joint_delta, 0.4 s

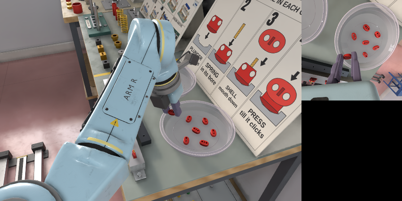R joints 39 97 103 95 107 -113 49, 673 14 55, 31 1 -95, 62 -76 19, 21. Torso joints 497. Base. Camera 499 -358 445, 22 72 -66, 95 -31 -2

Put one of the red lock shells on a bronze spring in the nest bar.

R513510490661355525698496 B500500500
